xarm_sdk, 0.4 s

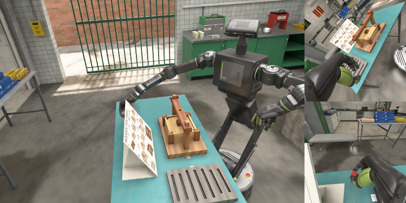R 703 -420 117, 46 34 -82, 60 -80 0, 5, tips 15 32 124, 16 59 125, 7 45 63, -10 42 56, -22 41 51. L 403 380 310, 1 0 -100, -50 87 0, 19, tips 15 -30 125, 24 -64 126, 6 -64 125, -10 -41 66, -22 -39 59. Base. Camera 1233 694 903, -50 -71 -49, -80 60 -6
right.set_servo_cartesian([702.6, -419.7, 117.2, 179.8, -34.7, 36.7])
right.set_gripper_position(49)
right.move_thumb(15.1, 31.6, 124.2)
right.move_index(15.7, 59.3, 125.2)
right.move_middle(6.7, 44.9, 62.6)
right.move_ring(-10.0, 41.9, 56.3)
right.move_little(-21.8, 41.5, 50.8)
left.set_servo_cartesian([402.6, 380.4, 309.7, -179.8, 0.3, -150.2])
left.set_gripper_position(169)
left.move_thumb(14.7, -29.6, 124.6)
left.move_index(24.1, -63.6, 125.8)
left.move_middle(6.1, -63.9, 125.4)
left.move_ring(-9.7, -40.6, 66.3)
left.move_little(-21.5, -39.1, 59.4)
base.move(0.0, 0.0, 0.0)

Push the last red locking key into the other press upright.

right.set_servo_cartesian([697.9, -417.1, 121.9, 179.9, -34.8, 37.5])
right.set_gripper_position(0)
right.move_thumb(16.0, 44.9, 120.2)
right.move_index(17.7, 46.1, 120.3)
right.move_ring(-10.1, 42.1, 56.2)
right.move_little(-21.4, 41.5, 50.7)
left.set_servo_cartesian([402.7, 380.4, 310.1, -179.8, 0.3, -150.2])
left.set_gripper_position(171)
left.move_thumb(14.9, -29.1, 124.6)
left.move_middle(6.3, -64.5, 125.4)
left.move_ring(-9.8, -40.6, 66.4)
left.move_little(-21.1, -39.0, 58.9)
